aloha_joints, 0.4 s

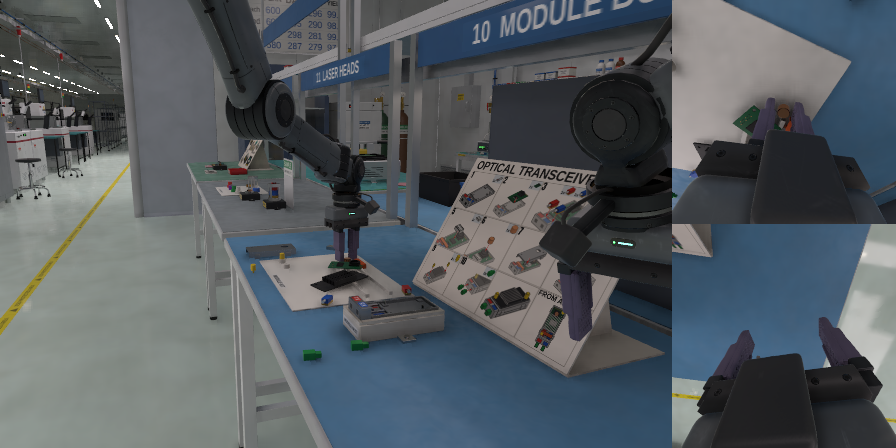R joints -28 35 -6 130 -63 -70 88, 258 -260 146, 26 -3 -97, 3 -100 4, 94. L joints 23 11 24 49 0 -74 56, 497 479 19, 0 1 -100, 99 -13 0, 26. Torso joints 611. Base. Camera -209 -427 341, 58 78 -21, 80 -60 0
[0.400, 0.197, 0.423, 0.848, 0.004, -1.291, 0.969, 0.28, -0.491, 0.610, -0.113, 2.266, -1.095, -1.213, 1.541, 1.00, 0.611, 0.000, 0.000, 0.000]

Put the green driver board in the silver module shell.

[0.401, 0.197, 0.423, 0.848, 0.004, -1.291, 0.970, 0.00, -0.490, 0.609, -0.113, 2.266, -1.095, -1.214, 1.541, 1.00, 0.611, 0.000, 0.000, 0.001]
